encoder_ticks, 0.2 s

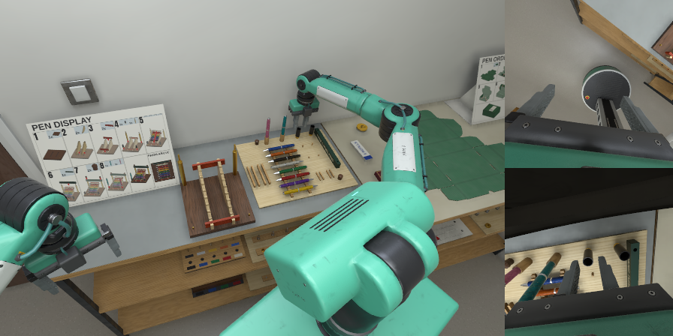R joints 94 59 -104 60 97 -81 23, 667 -595 82, 1 0 -100, -37 -93 0, 32. L joints 121 62 -91 122 -63 104 -116, 426 282 331, 0 0 -100, 0 -100 0, 110. Torso joints 595. Camera 45 201 915, 50 -44 -75, -63 -78 4
3116,2715,862,2735,3154,1127,2307,32,3424,2752,1017,3437,1331,3235,724,110,595

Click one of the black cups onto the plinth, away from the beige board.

3116,2714,863,2737,3154,1127,2309,32,3424,2752,1017,3437,1331,3235,724,110,595
